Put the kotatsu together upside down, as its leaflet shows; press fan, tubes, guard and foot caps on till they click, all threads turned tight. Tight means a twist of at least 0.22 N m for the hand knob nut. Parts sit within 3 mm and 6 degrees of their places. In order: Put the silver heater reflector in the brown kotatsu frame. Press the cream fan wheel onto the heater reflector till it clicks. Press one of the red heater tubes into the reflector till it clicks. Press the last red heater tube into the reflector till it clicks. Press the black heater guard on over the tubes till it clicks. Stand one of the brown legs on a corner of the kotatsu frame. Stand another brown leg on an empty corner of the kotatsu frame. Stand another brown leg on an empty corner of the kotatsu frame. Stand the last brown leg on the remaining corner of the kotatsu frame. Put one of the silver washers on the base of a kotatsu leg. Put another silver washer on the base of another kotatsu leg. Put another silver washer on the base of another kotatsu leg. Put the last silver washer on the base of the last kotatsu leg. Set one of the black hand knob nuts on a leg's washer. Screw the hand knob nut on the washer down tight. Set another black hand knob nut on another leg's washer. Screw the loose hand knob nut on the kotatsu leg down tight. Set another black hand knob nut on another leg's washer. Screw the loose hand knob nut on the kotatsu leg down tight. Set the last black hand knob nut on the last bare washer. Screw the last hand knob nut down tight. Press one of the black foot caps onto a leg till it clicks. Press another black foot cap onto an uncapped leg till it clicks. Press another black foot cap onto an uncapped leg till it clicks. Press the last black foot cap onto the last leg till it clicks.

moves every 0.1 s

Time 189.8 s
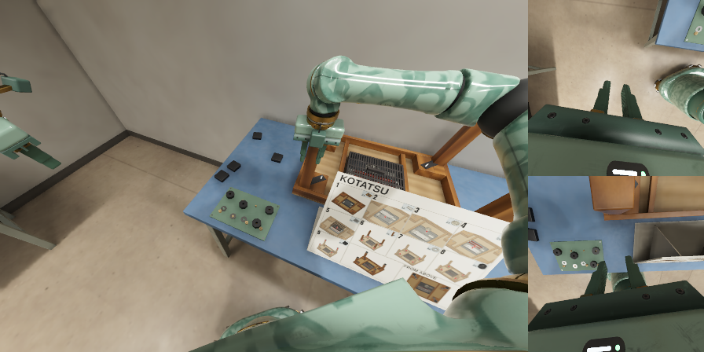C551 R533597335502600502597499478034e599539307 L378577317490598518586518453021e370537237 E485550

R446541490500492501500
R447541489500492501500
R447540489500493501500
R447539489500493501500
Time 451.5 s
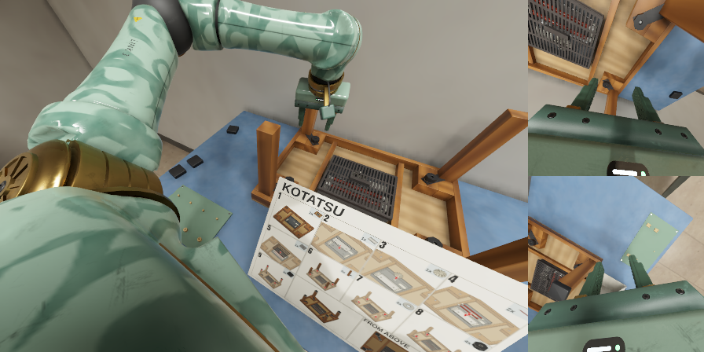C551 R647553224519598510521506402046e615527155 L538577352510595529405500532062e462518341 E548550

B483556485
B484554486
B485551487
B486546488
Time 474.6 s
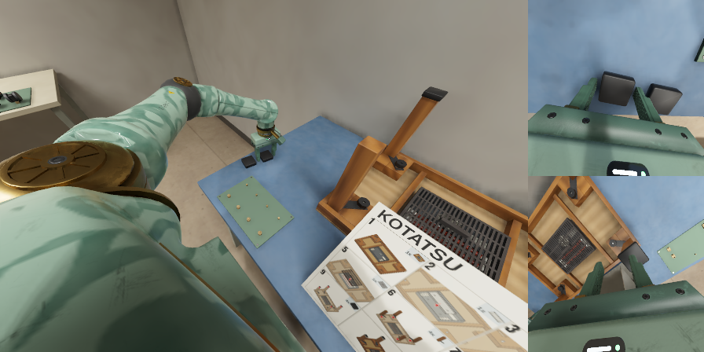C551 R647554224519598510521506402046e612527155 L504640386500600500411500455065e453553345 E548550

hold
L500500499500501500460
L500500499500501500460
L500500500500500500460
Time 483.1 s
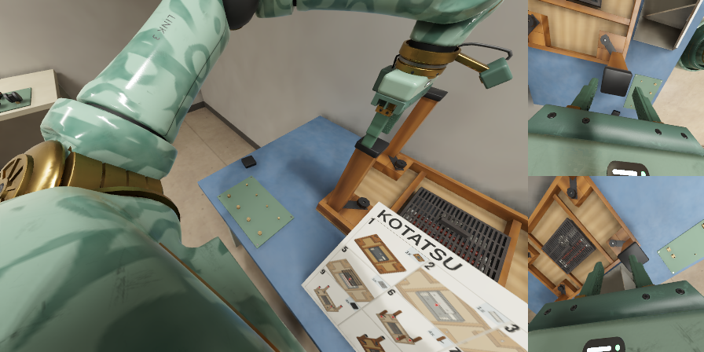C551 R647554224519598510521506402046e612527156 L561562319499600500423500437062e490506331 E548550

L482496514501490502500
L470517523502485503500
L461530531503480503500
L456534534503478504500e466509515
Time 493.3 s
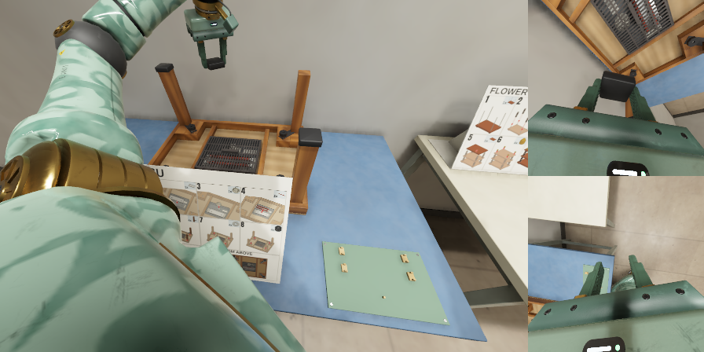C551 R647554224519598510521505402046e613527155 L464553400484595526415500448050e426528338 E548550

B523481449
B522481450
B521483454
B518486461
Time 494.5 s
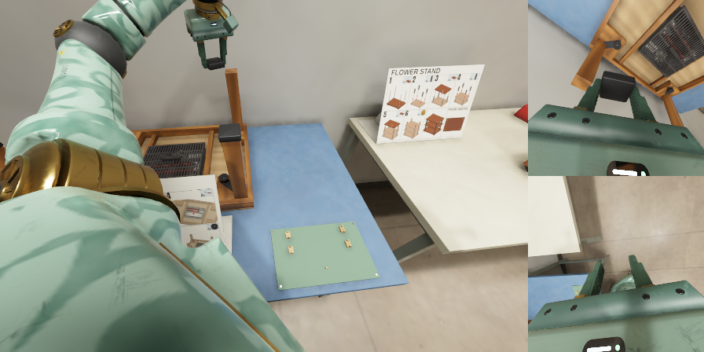C551 R647554224519598510521506402046e612527155 L464553400484595526415500448050e426528338 E548550

hold
L499501512500507500500
L502503525500515500500
L513507541501524500500
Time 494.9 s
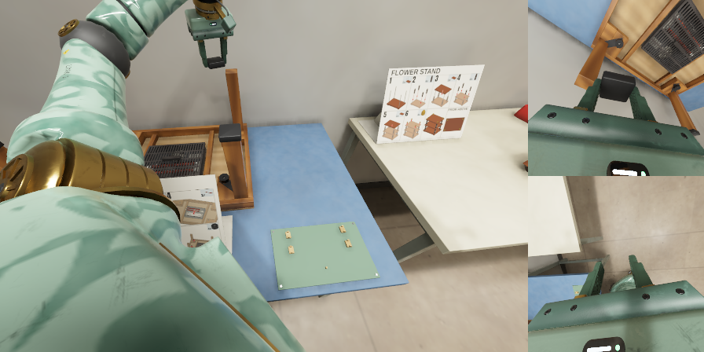C551 R647554224519598510521506402046e613527156 L464553405487595527410499457050e428528339 E548550

L523511548502530500500
L522514540502525500500
L514515524502516500500
L505509510
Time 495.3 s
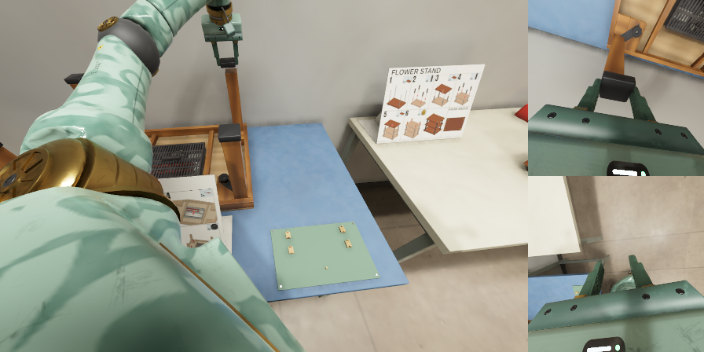C551 R647554224519598510521506402046e612527155 L472559420496595530401500488050e440528343 E548550

L501503503
hold
hold
hold
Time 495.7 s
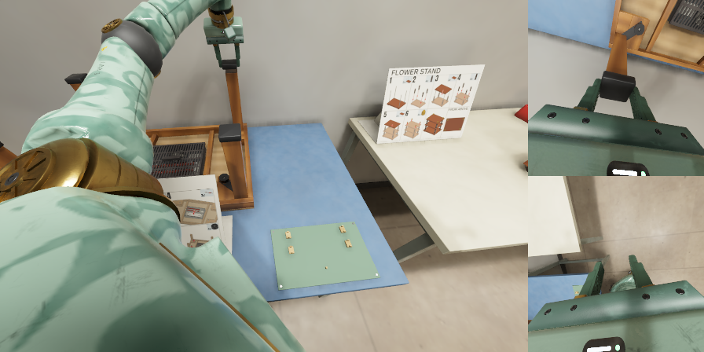C551 R647554224519598510521506402046e612527155 L472560421497595531401500489050e441529343 E548550

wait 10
L500501503500501500500
L500503507
L500505510
L499506511
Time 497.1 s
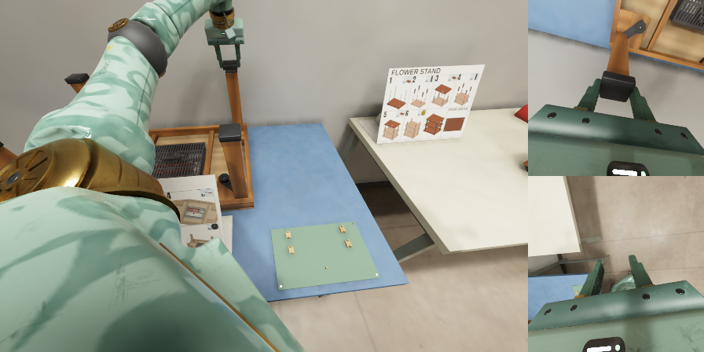C551 R647554224519598510521506402046e612527155 L472561423497595530400500490050e444529344 E548550

L499508508
L500508504500500501500
L500508501
L500506500
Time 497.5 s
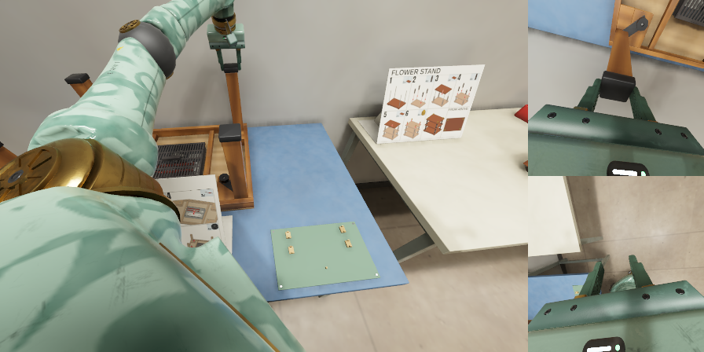C551 R647554224519598510521506402046e612527155 L472565426496595530400499490050e447530344 E548550

L499504500
hold
hold
L500499499
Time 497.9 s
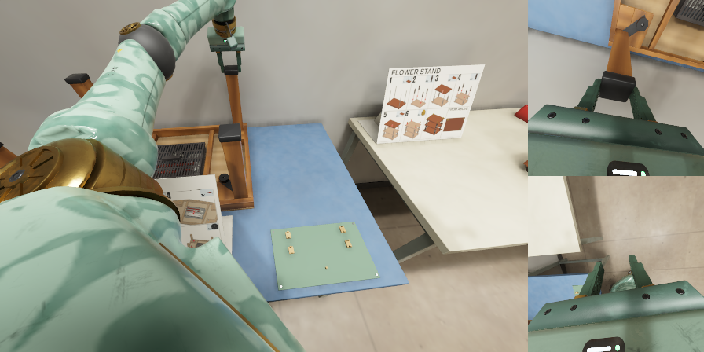C551 R647554224519598510521506402046e612527155 L472566426496595530400499490050e447530344 E548550

hold
hold
L500503499
L500507499
L500510499
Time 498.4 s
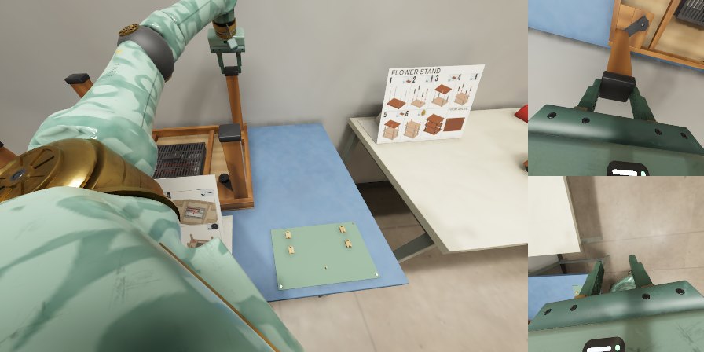C551 R647554224519598510521506402046e613527155 L472568426496595531401499490050e446531344 E548550

L500510499
L499510500499501500500
hold
hold
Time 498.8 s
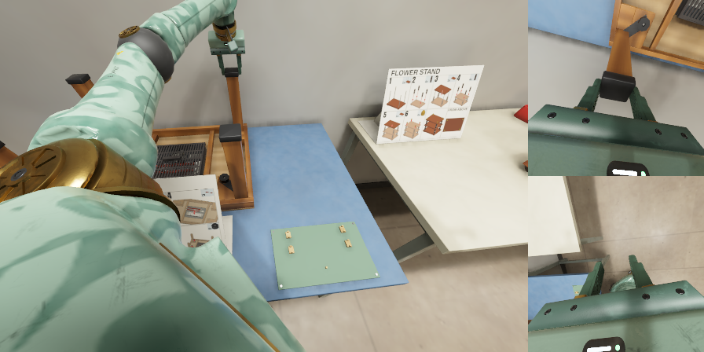C551 R647554224519598510521506402046e613527156 L472568426496595531400500490050e446531345 E548550

L500510499
hold
hold
hold
L500511499
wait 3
L500508499
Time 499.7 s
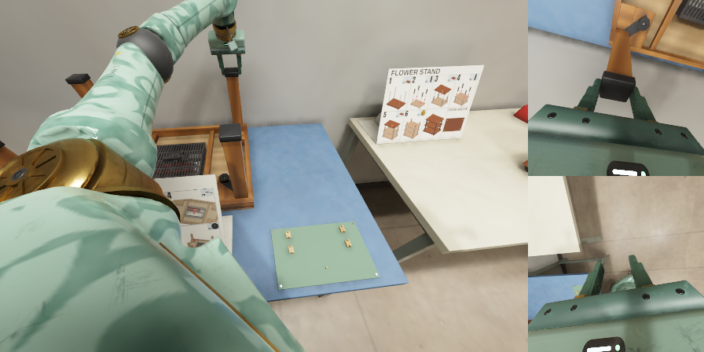C551 R647554224519598510521506402046e613527156 L472568426496595532400500490050e445532345 E548550

L500504499
L500501499
L500497499
hold
hold
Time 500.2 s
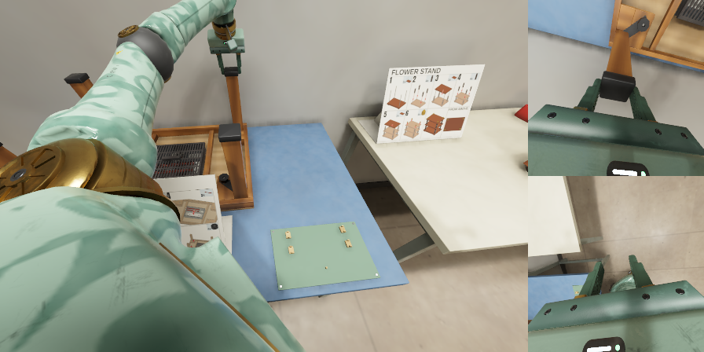C551 R647554224519598510521506402046e613527155 L472568426497595530400500490050e445531344 E548550

L500497499500501500512
hold
L500497499
hold
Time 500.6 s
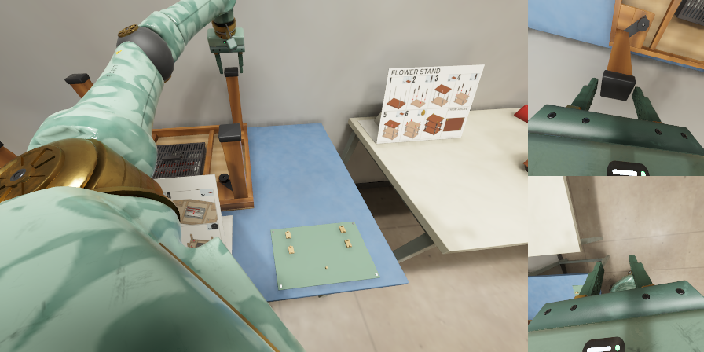C551 R647554224519598510521506402046e612527156 L472567426497595531400500491062e446531344 E548550

hold
hold
hold
L500490499
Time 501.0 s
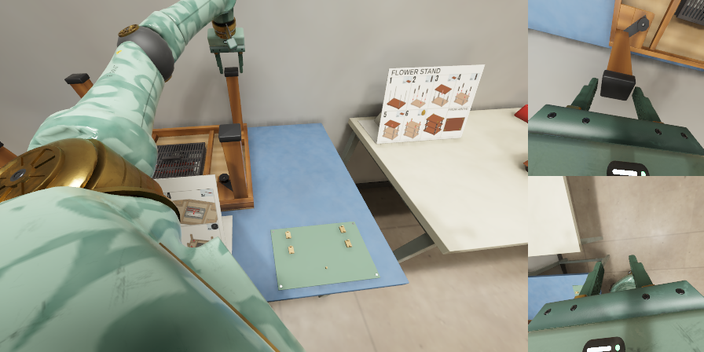C551 R647554224519598510521506402046e613527155 L472567426497595530400499491062e446531344 E548550

L501480499500500500503
L504472495
L508471489499500499507e502485498
L519475476498500498500
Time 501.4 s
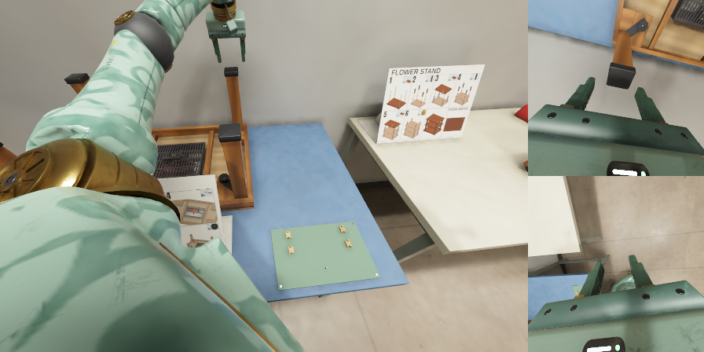C551 R647554224519598510521506402046e612527155 L475556423498595530400501491072e447526344 E548550

L530482462497500497509
L540486451497500496500
L543486446496500496510
L546485444495501496500
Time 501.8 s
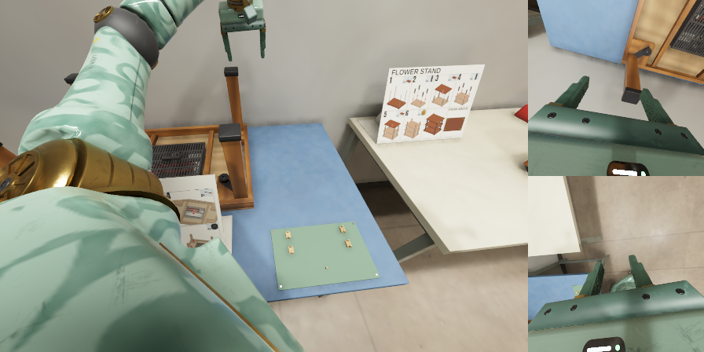C551 R647554224519598510521506402046e612527155 L491549403503596526401505491091e441525342 E548550

L546485445495501496510e503486497
L546485445495501496500
L544485445495501496507
L542486447495501496500
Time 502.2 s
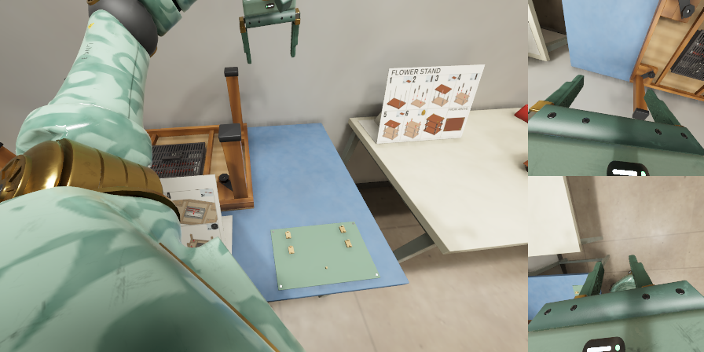C551 R647554224519598510521506402046e613527156 L509543381508597521401510492108e444519342 E548550

L537489454495501496500
L526497469
L514506483498500498500
L505507493
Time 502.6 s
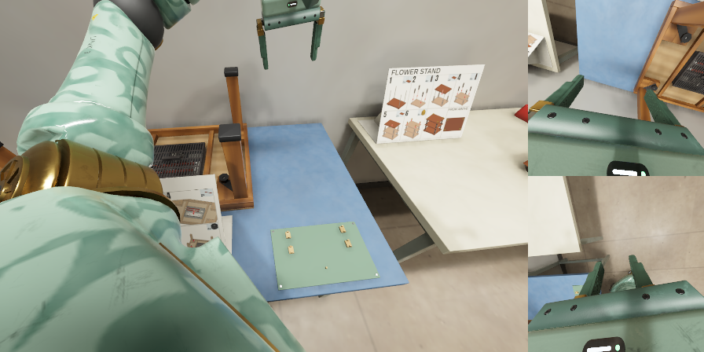C551 R647554224519598510521506402046e612527156 L519543369511598518401513492108e448516341 E548550

hold
hold
hold
hold
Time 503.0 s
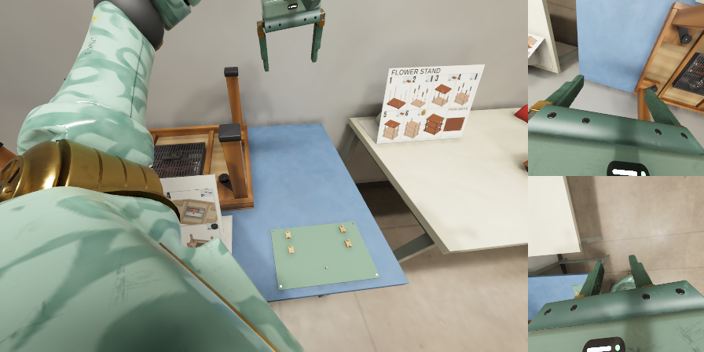C551 R647554224519598510521506402046e612527155 L519543369512598518401513492108e448517341 E548550

hold
hold
hold
hold
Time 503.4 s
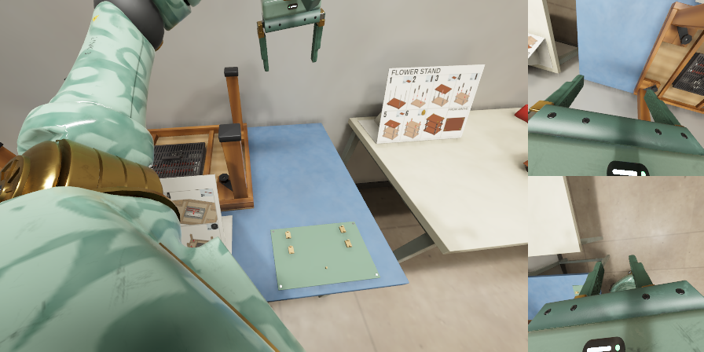C551 R647554224519598510521506402046e612527155 L519543369512598518401513492108e448517341 E548550

hold
hold
hold
hold
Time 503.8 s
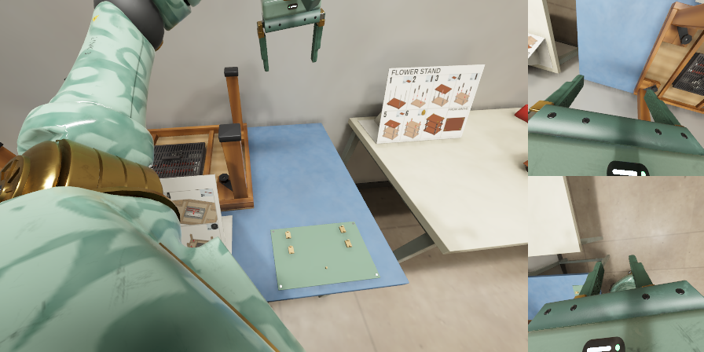C551 R647554224519598510521506402046e612527155 L519543369512598518401513492108e448517341 E548550

done
